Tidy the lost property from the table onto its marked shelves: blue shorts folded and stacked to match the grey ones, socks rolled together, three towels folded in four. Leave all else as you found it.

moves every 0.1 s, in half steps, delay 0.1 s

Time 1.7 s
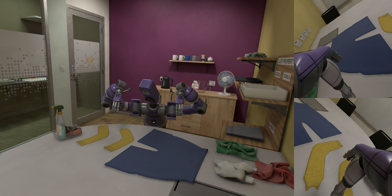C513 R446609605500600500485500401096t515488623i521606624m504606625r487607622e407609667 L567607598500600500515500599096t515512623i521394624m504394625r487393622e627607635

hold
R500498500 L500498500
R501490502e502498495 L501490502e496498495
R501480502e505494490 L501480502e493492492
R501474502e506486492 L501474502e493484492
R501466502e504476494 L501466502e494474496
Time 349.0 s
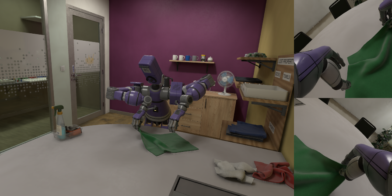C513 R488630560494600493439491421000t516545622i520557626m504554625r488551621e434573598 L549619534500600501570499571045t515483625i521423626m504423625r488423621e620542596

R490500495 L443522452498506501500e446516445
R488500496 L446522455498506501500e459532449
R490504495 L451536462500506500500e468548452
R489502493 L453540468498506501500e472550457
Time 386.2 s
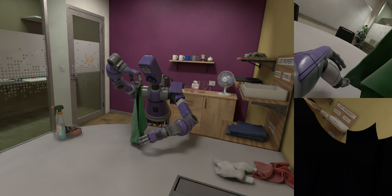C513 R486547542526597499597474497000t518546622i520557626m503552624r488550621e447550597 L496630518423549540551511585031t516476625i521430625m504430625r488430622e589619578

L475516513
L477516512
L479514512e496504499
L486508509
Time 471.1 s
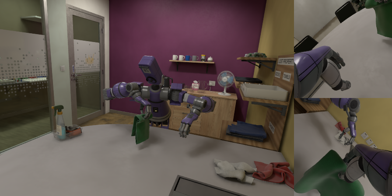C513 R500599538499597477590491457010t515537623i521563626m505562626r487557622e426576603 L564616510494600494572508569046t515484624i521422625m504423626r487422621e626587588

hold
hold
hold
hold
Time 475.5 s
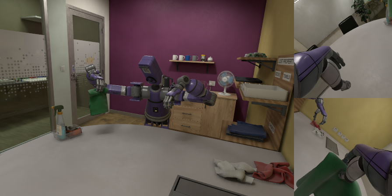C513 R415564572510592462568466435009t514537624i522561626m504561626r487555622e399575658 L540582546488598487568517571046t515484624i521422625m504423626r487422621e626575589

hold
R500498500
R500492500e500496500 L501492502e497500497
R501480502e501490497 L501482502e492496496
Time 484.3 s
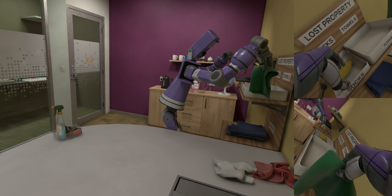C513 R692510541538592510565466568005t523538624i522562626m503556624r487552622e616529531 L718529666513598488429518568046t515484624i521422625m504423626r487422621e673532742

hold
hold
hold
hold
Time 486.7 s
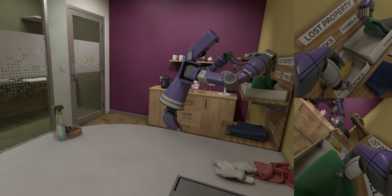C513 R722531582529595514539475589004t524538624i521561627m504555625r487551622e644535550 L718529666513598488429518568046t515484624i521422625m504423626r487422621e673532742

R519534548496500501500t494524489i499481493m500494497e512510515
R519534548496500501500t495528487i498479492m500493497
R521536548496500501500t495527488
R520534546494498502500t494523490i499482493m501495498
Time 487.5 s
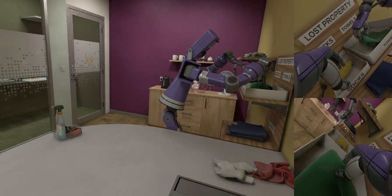C513 R730546602525597505539485591004t524538625i522560627m504554625r487550622e651540559 L718529666513598488429518568046t515484624i521422625m504423626r487422621e673532743

R503508509t494522491i498483494m500495498
Rt494526489i498480493m500494497
Rt495530486i498478491m501493496
Rt494523491i500482494m500495498r500499500
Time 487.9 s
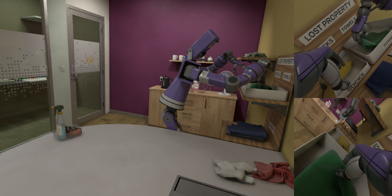C513 R731548604525597504540486591003t524538625i520560627m504553625r487550622e652540561 L718529666513598488429518568046t515484624i521422625m504423626r487422621e673532743

Rt494520492i501484494m500496498
hold
hold
R500504500t494521492
R500510500496500501500t495525489i499482493m501494497
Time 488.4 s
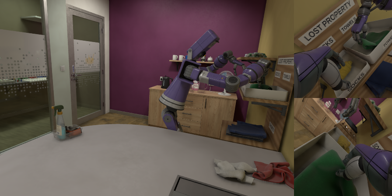C513 R731548604525597504540486591004t523538625i521560627m504554625r487549622e652540561 L718529666513598488429518568046t515484624i521422625m504423626r487422621e673532743

R500516500494500502500t496529487i499479492m501493497
R500516500494500502500t495527488i500481492m501494497
R499518498495500504500t494521492i500484494m500496498
R499516498495500504500
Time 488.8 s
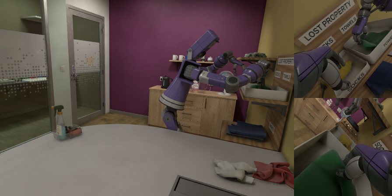C513 R731550604524597501540489591003t523538625i520560627m504553624r487549622e652541561 L718529666513598488429518568046t515484624i521422625m504423626r487422621e673532743

R499516498494500502500t494523491i499483494m500495498
R498516501494500502500t494521492i500484495
R498514501t494519493i501485495m501497499r500501500
R501508502498500501500t493511496i500489497m501499500r500503500
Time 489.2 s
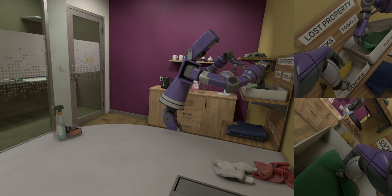C513 R731554603522598497540494591004t523538625i520560627m504553624r487549622e652542562 L718529666513598488429518568046t515484624i521422625m504423626r487422621e673532743

R503504501t492501498i500497498m500504500r500508500
R501502502t492500499m500502500r500506500
R501502502t491497499i501500498m500506500r500508500
R501504504t492500499i501497498m500502500r500503500
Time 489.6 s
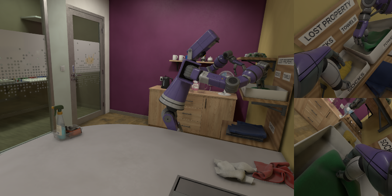C513 R731555604521598496540495591009t520534625i520561626m504557625r487556622e652542562 L718529666513598488429518568046t515484624i521422625m504423626r487422621e673532743

Rt493497499i501501499m500507500r500506500
R501502504t495500499i500499499m500504500r500502500
Rt497496499i500503499m500506500r500506500
R503502501t499498499m500501500r500502500
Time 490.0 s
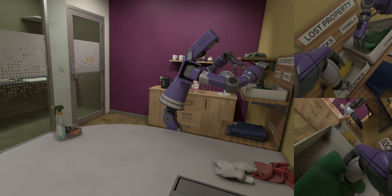C513 R731555604521598496540495591016t513531624i522562625m504563625r487562622e652542562 L718529666513598488429518568046t515484624i521422625m504423626r487422621e673532743

R503502503t500493499i500506500m500503500r500505500
R501502504t501495500m500501500
R501500504t501492500i500505501m500504500r500506500
R501500504t502494501i500502501r500504500
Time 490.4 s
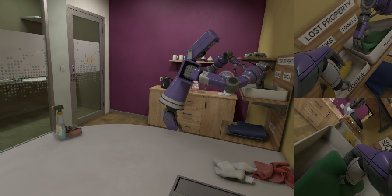C513 R732556605521598496540495591026t512526623i521567625m504567625r487566622e653542563 L718529666513598488429518568046t515484624i521422625m504423626r487422621e673532743

R501500504t502492500i500504500m500505500r500505500
R501500504t502495501i500502500m500503500r500502500
R501500504t502493500i500504500m500505500r500504500
Rm500502500
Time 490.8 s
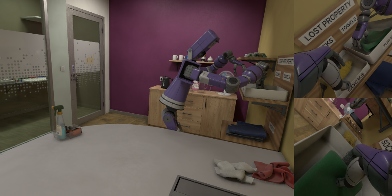C513 R732556606521598496540495591037t514519624i521571625m504571625r487572622e653542563 L718529666513598488429518568046t515484624i521422625m504423626r487422621e673532743

R501500502t501493500i500505500m500505500r500505500
R501500504t501497500i500502500m500502500r500502500
R503500503t501494500i500505500m500505500r500505500
R503500503t501497501i499502500m500502500r500502500
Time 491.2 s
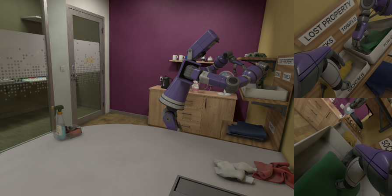C513 R732556607521598496540495591048t515513624i522576625m504576625r487576622e653542564 L718529666513598488429518568046t515484624i521422625m504423626r487422621e673532743

R501500504t501494500i499505500m500505500r500506500
R501500504t500498500i500502500m500502500r500502500
R501500504t500494500i500506500m500505500r500506500
R501500504t500498500i500502500m500502500r500501500
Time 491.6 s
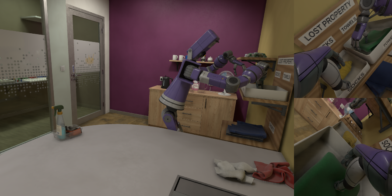C513 R733556607521598496540495591056t515509624i521580625m504580625r487581622e654542564 L718529666513598488429518568046t515484624i521422625m504423626r487422621e673532743

R501500504t500494500i500506500m500506500r500506500
R501500504i500504500
R501500504
hold
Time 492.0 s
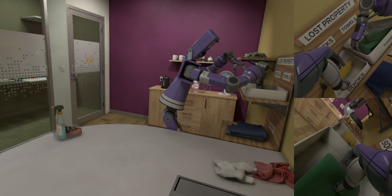C513 R733555608521598496540495591066t515504624i521586625m504586625r487586622e654542565 L718529666513598488429518568046t515484624i521422625m504423626r487422621e673532743

Rt500499500
Rt500501500
hold
Rt500502500
Rt500502501
R499482498t500503501
R497456497
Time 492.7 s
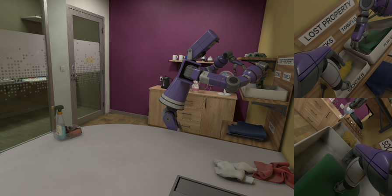C513 R733555608521598496540495591066t515505624i521587625m504587625r487587622e654542565 L718529666513598488429518568046t515484624i521422625m504423626r487422621e673532743

R496438499
R493436498t500498500m500499500
R488436489t500498500r500497500
R480440473503504501500t500505500i500496500m500498500
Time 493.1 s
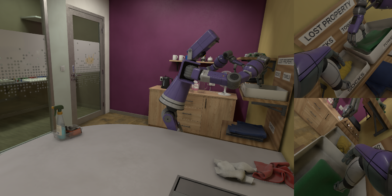C513 R732542608521598497540495591065t515506625i521587625m504586625r487587622e656535566 L718529666513598488429518568046t515484624i521422625m504423626r487422621e673532743

R474444463503508503500t500500499i500498500
R471446459505508502500t500502499i500498500m500498500
R471446461504508501500i500499500m500499500r500499500e483472470
R471446461504508501500t500508500i500495500m500497500r500498500
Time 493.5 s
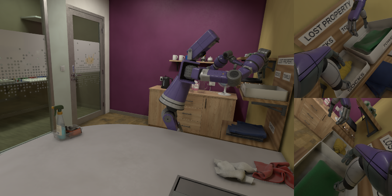C513 R726530600520598498545492589061t515508624i521584625m504584625r487585622e654530562 L718529666513598488429518568046t515484624i521422625m504423626r487422621e673532743

R467456454503508503500t500503500i500498500m500498500
R461474444501510504500t500507500i500497500m500498500
R459488438501510502500t499500500i500501500
R458490436501510502500t499500500i501500500
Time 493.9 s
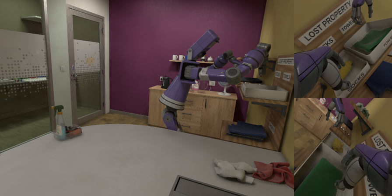C513 R718523590519598499551491586053t515514624i521581625m504582625r487583622e649526555 L718529666513598488429518568046t515484624i521422625m504423626r487422621e673532743

R458488436501512504500t500499500i500501500m500499500r500499500
R459488438501512504500i500499500
R458488436501512502500m500499500r500498500
R458490436501510502500m500499500
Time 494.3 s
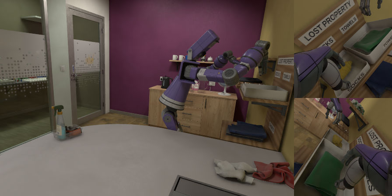C513 R709520576517598498558491581053t515513624i521581625m504581625r487582622e641527546 L718529666513598488429518568046t515484624i521422625m504423626r487422621e673532743

R468492452501508502500
R486496479501504502500
hold
hold
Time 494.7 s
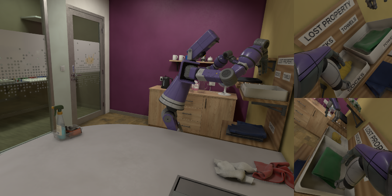C513 R704519568517599498562491578052t515513624i521580625m504581625r487581622e635527542 L718529666513598488429518568046t515484624i521422625m504423626r487422621e673532743

hold
B499499497
B497498490
B495497481
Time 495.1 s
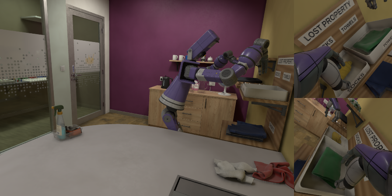C513 R703519568516599498563492578052t515513624i521580625m504581625r487581622e635527542 L718529665513598488429518568046t515484624i521422625m504423626r487422621e673532742

B492495471
B489493461
B486491453
B484490444
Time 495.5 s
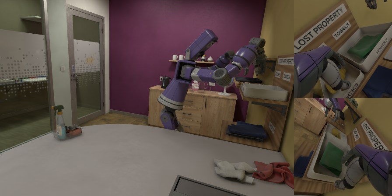C513 R690519556516599496570492571052t515513624i521580625m504581625r487581622e622527537 L714529651512598487436518575046t515484624i521422625m504423626r487422621e676532734

B482489437
B480489433
B478488427
B478487423
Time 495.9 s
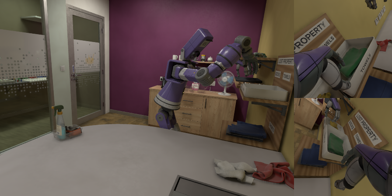C513 R661519535515599493582492557052t515513624i521580625m504580625r487581622e592527530 L703529624509598485452517586046t515484624i521422625m504423626r487422621e681532714

B477486421
B477486419
B476486417
B476487417
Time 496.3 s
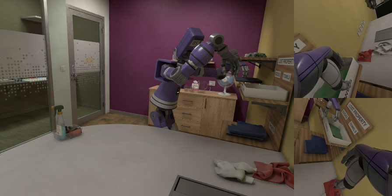C513 R619519518513599490593491536052t515513624i521580625m504580625r487581622e552527530 L681529595505598483473517595046t515484624i521422625m504423626r487422621e681532687

B476487420
B478487425
B480488430
B482489435
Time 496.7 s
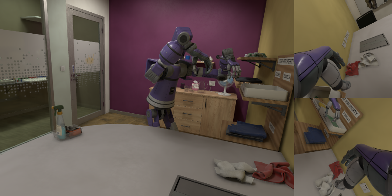C513 R575519512510599487599491513052t515513624i521580625m504580625r487581622e512527539 L653529572501598483496517598046t515484624i521422625m504423626r487422621e676532661

B483490440
B485491448
B487492457
B490494465
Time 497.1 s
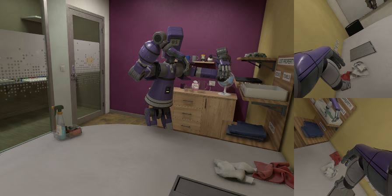C513 R544519514508599485600491496052t515513624i521580625m504580625r487581622e484527552 L631529560498598483513518598046t515484624i521422625m504423626r487422621e667532643

B493496475
B496497485
hold
hold
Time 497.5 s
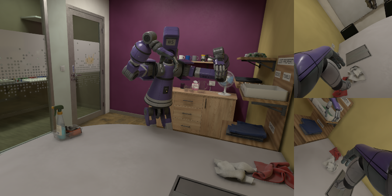C513 R532519516507599485599491489052t515513624i521580625m504580625r487581622e473527560 L622529556497598483519518597046t515484624i521422625m504423626r487422621e662532635

hold
hold
hold
hold
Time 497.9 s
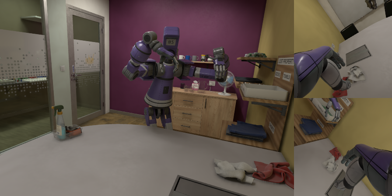C513 R532519516507599485599492489052t515513624i521580625m504580625r487581622e473527559 L622529556497598483519518597046t515484624i521422625m504423626r487422621e662532635

hold
hold
R500502500 L500502500
R501510497e503512497 L499510498e501512496
R501524497503500501500e507528491 L501524497503500501500e500530487
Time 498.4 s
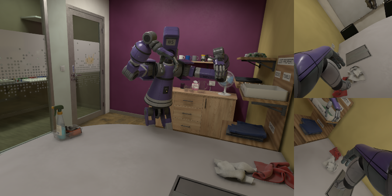C513 R532519516507599485599491489052t515513624i521580625m504580625r487581622e473527559 L622529556497598483519518597046t515484624i521422625m504423626r487422621e662532635

R501538497e510544486 L501536497e502546482
R501542497e507552485 L501542497e504554482
R499548498e505558485 L500548500e505558483
R500544500e504556486 L500546500e506554487
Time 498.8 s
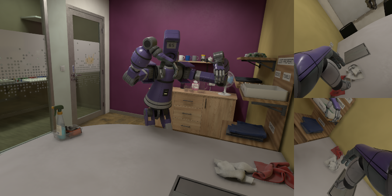C513 R532528515506599486599492489052t515513624i521580625m504580625r487581622e474536557 L622538555496599484519516597046t515484624i521422625m504423626r487422621e663541632

R501546502e504556488 L500546500e504554488
R498542501e504550488 L500542500e504550486
R500536500e503546490 L501536502e504546486
R498536501e503544490 L501536502e502546487
